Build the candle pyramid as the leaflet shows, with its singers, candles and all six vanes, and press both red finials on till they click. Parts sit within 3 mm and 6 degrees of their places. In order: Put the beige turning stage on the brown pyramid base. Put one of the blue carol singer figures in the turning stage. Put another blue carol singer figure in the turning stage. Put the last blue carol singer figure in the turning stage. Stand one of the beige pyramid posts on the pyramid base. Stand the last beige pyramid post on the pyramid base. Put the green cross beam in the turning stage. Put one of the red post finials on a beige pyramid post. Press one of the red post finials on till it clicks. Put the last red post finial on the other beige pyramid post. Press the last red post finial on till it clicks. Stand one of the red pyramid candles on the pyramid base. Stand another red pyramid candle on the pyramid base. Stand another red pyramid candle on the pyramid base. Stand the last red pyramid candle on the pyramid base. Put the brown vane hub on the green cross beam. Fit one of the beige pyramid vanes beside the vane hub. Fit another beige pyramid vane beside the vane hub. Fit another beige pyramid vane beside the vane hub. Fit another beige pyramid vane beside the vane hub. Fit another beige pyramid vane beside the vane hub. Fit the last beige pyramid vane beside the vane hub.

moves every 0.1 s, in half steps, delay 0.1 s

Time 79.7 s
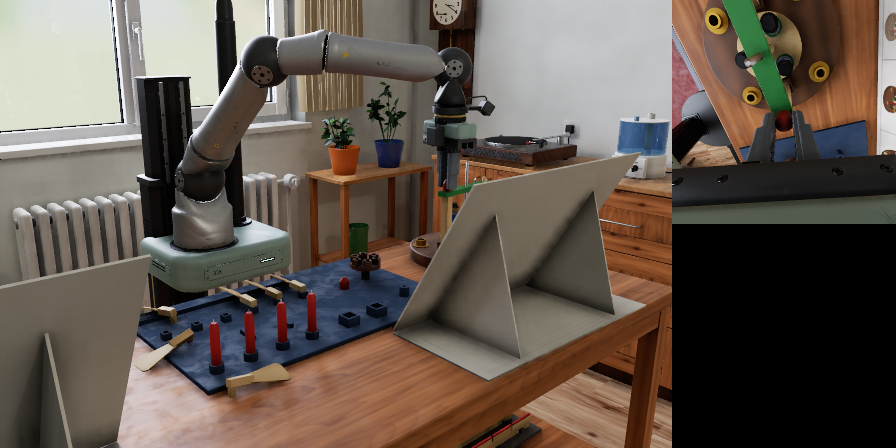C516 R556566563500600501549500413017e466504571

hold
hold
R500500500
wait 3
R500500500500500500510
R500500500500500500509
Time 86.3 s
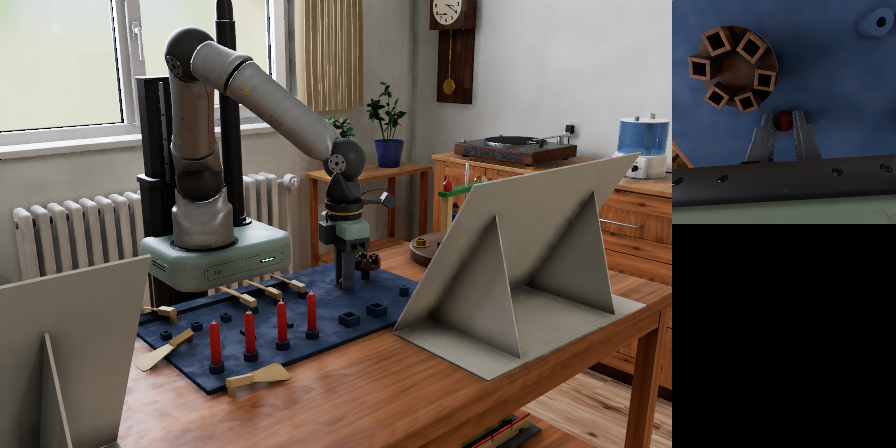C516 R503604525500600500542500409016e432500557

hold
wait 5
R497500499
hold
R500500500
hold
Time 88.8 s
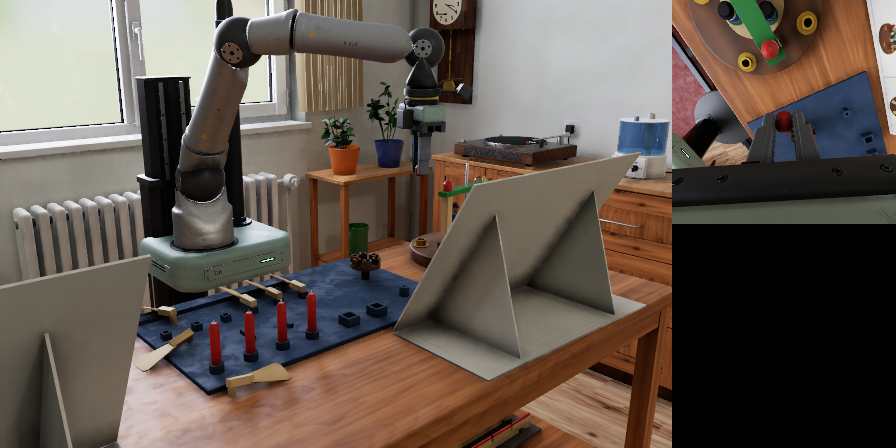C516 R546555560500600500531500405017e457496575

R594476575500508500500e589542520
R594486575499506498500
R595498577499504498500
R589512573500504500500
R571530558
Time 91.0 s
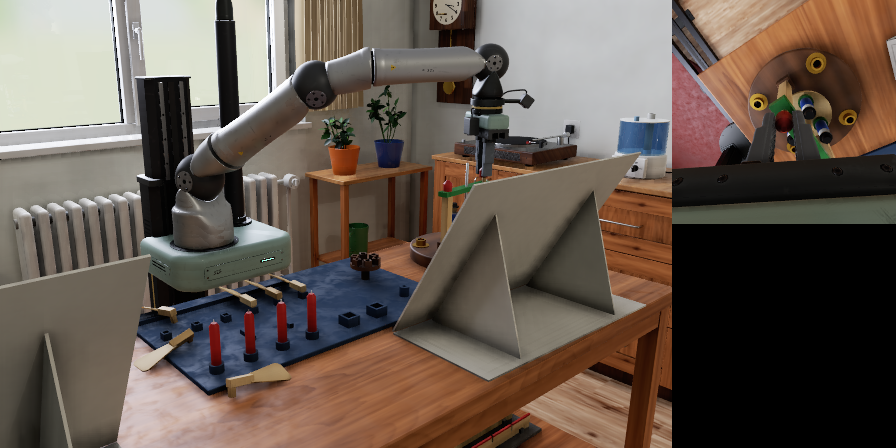C516 R579565586500600501525501403017e489516586

R500508500
hold
hold
hold
R500500500500500500510
R500500500500500500509
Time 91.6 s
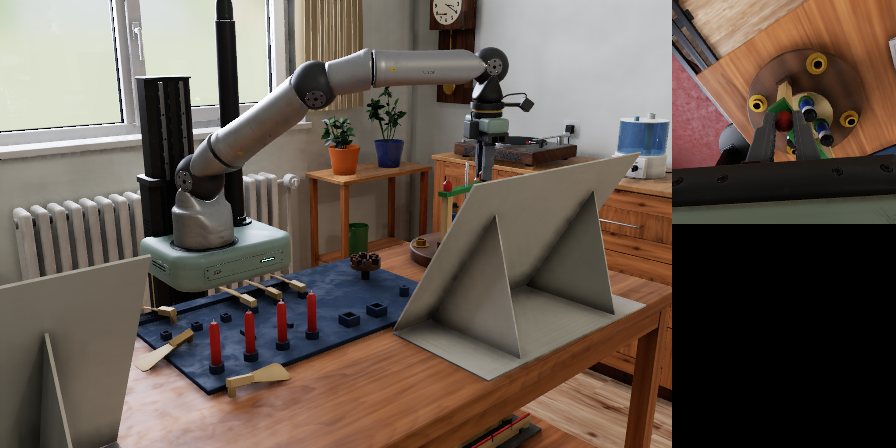C516 R579566586500600501525501403017e489516586

hold
hold
R500496500
R500486500
R500478500
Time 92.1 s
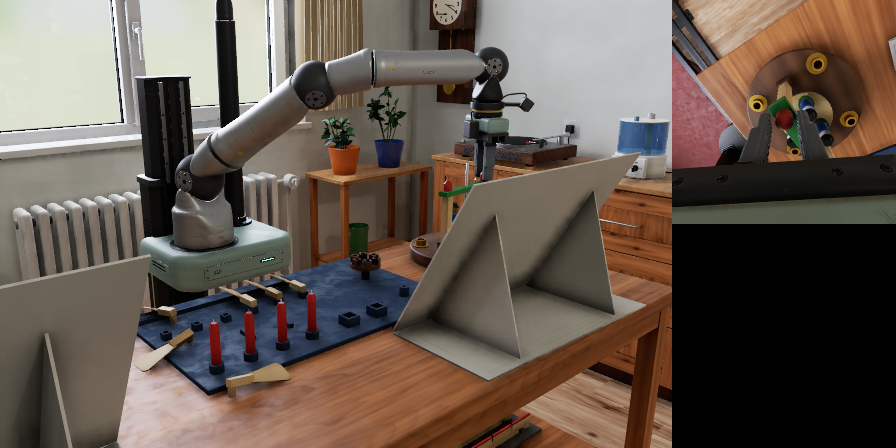C516 R579565586500600501525501403026e489516586

R500474500498500501500
R500480500
R501490502498500501500
hold
hold
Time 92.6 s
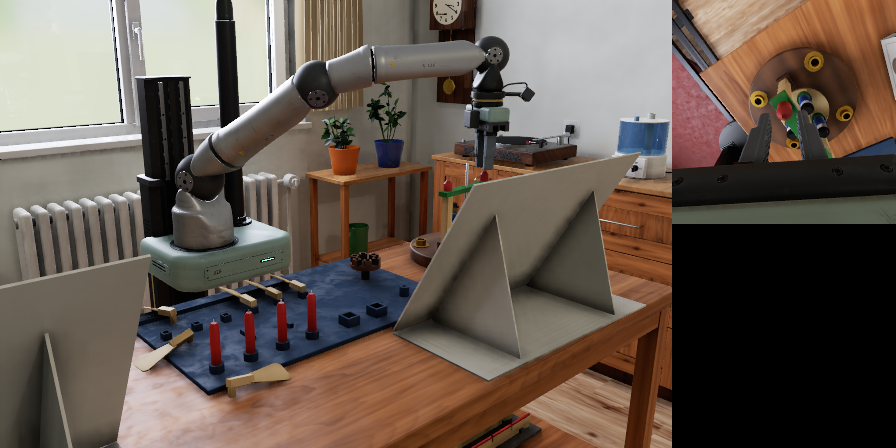C516 R579561586500600500525500403026e490516588

R500500500500500500474
hold
hold
hold
R500502500
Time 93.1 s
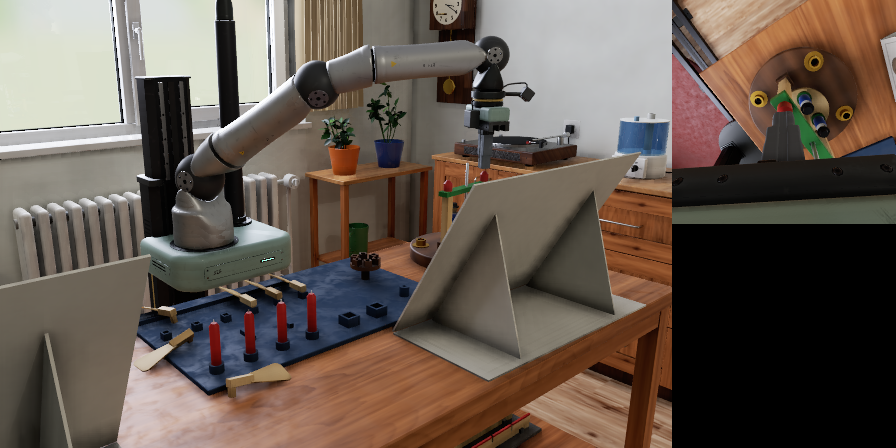C516 R579561586500600500525500403000e490516588

R500506500
R499510498
R499512498
R500512500
R501516502
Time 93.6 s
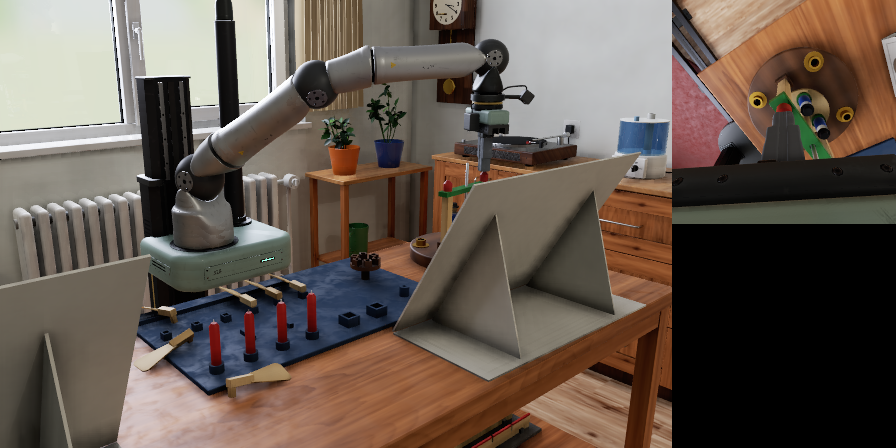C516 R579562586500600500525500403000e490516588

R502520499500500500500
R502522499
hold
hold
hold
R500508500
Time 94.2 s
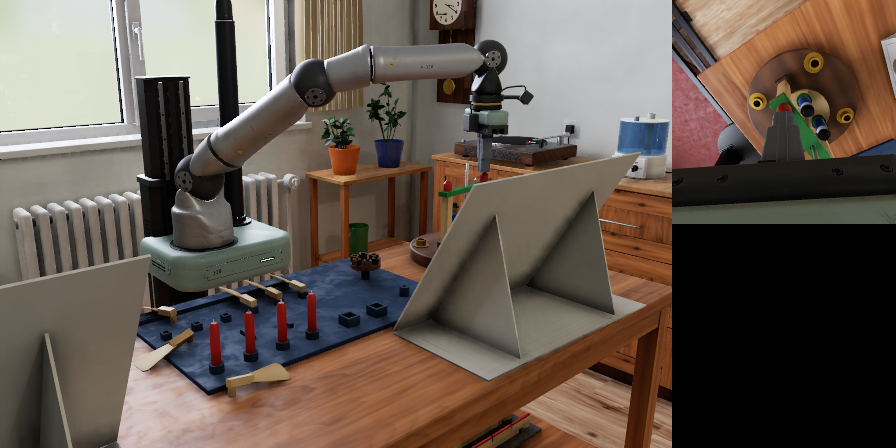C516 R579562586501600500525500403000e489515587

R500496500
R496482495
R489468487
R472458463500504500500e476484479
R453456438500506500500
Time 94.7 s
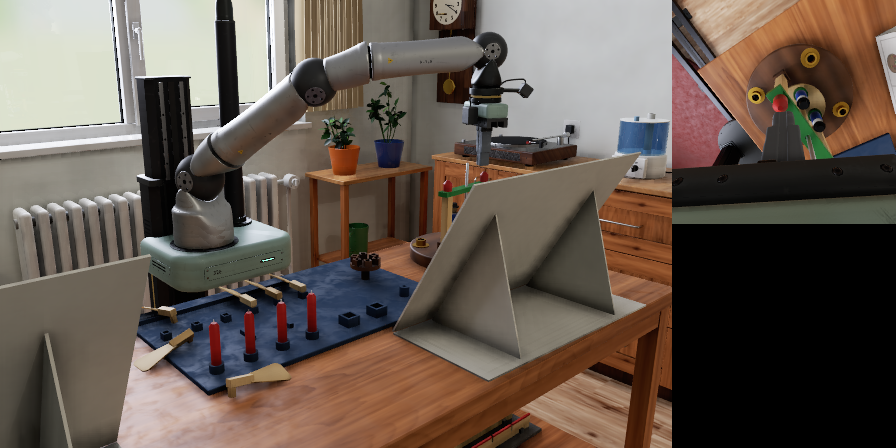C516 R575555580500600500523500403000e487514586

R437460416500506500500
R430466408500506500510
R423480400501508502506
R422492398501508502500
R422504398500508500508
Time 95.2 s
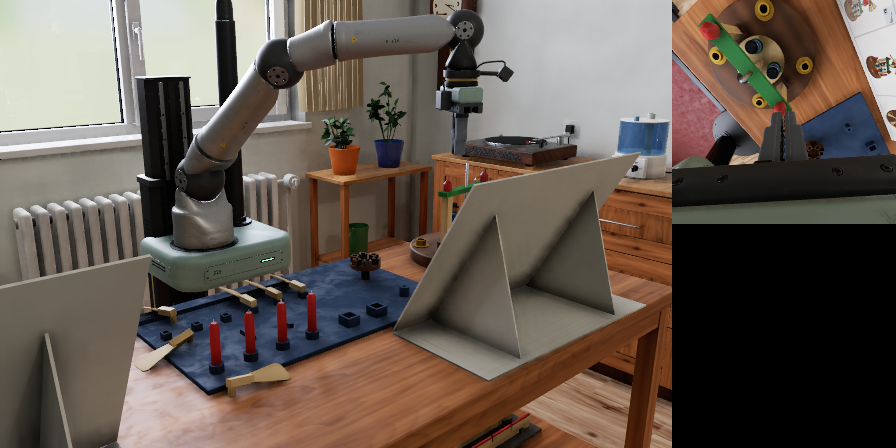C516 R556549556500600500517500402002e469503575

R422512398500510500514e433482460
R422520398500510500500e437490460
R424528397500510500507
R423532400500510500500
R423536402500510500505
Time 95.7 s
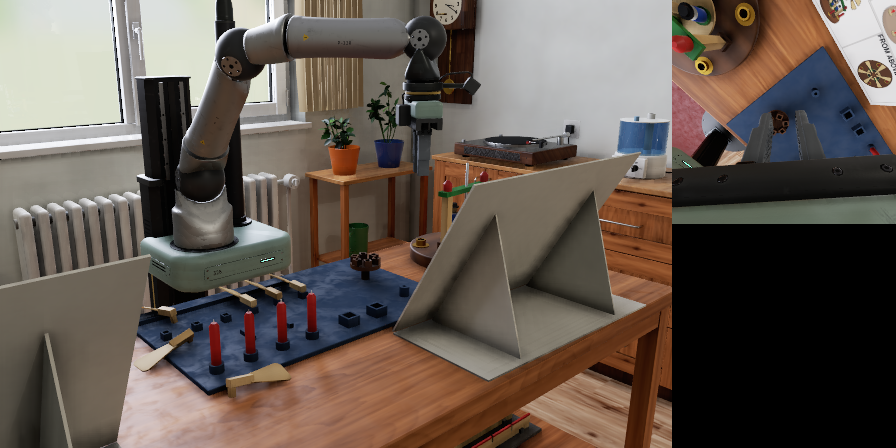C516 R532556525501600500507500400028e451500565

R423538402500512500500
R425540401501510502500
R426542403501510502500e463520462
R424546404498510501500e463522460
R423544402498508501500
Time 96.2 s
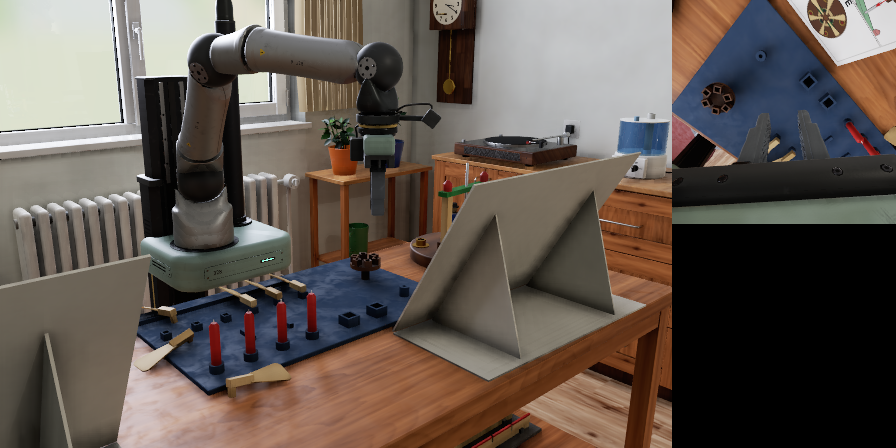C516 R513567501500600500498500400028e441504555

R424542404500508500500
R427542407500508500500
R428538411498508501500
R443530429
R460524453500502500500
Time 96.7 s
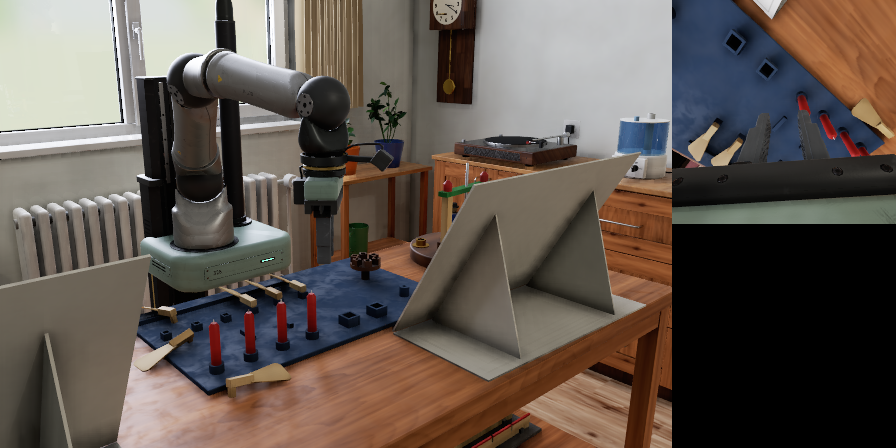C516 R493578476500600500492500400028e435513545

R481524475
R495524491
R500514500
hold
hold
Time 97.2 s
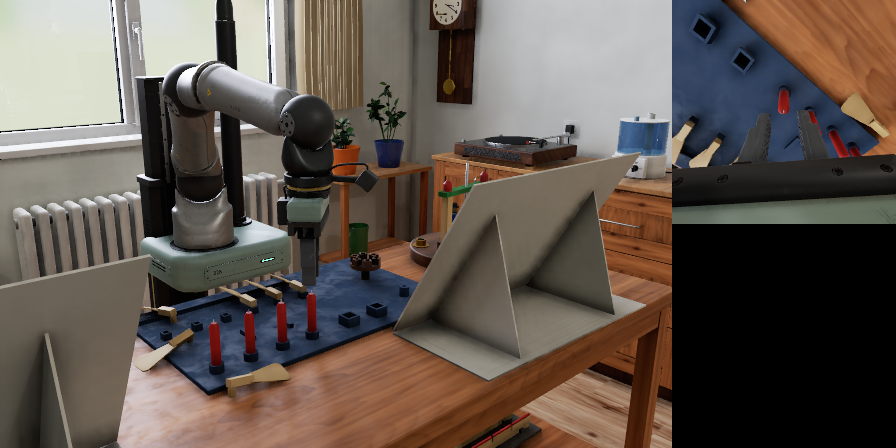C516 R490582473500600501491501400028e434516543

hold
R501512502
R501524502
R502540499e491512493
R502550499
R500544500
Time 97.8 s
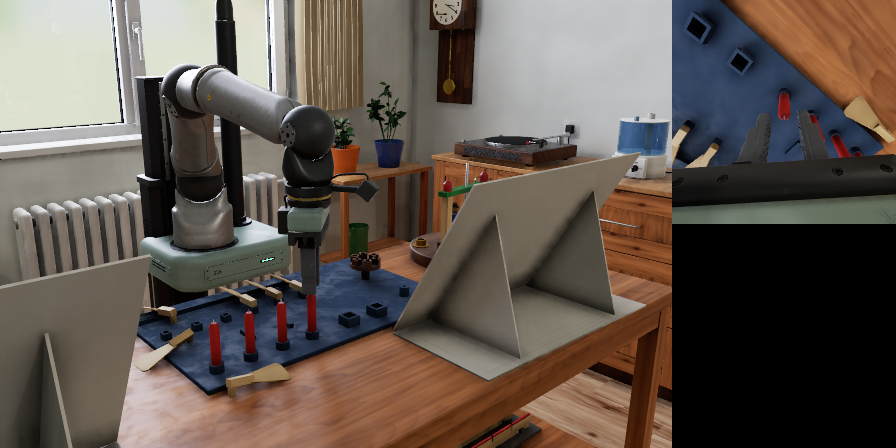C516 R491589473500600500491500400028e433518541

R500528500
R498514501
R500506500
hold
hold
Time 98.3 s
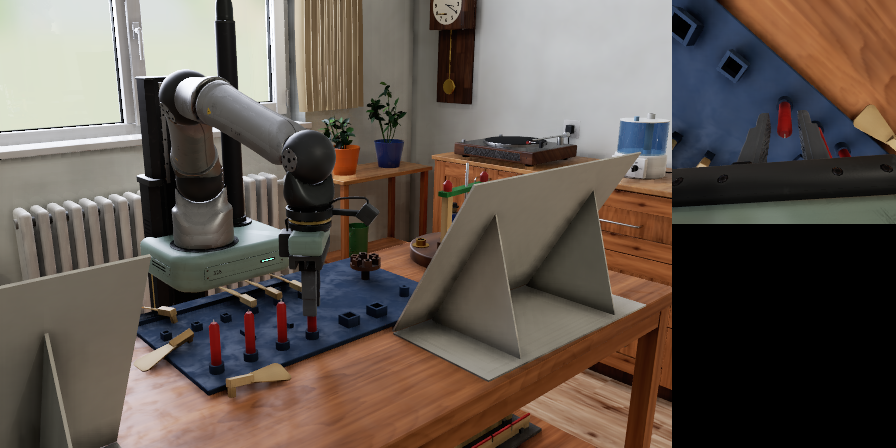C516 R491594473500600500491500400028e433519541

R500502500498500501472
hold
hold
hold
hold
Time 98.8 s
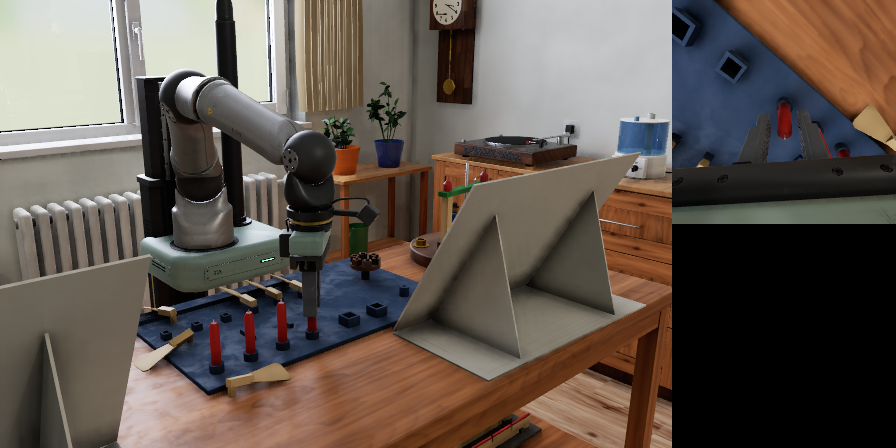C516 R491595473500600500491500400028e433519541

hold
hold
hold
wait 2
R500488500
R500478500
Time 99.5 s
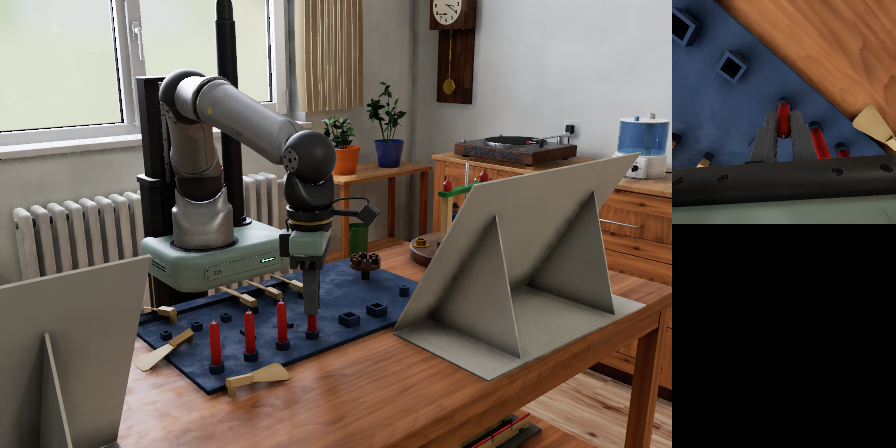C516 R491594473500600500491500400013e433518541

R501472502
R505474507502502499500
R518478521
R537482540500504500500
R560482564500508500500
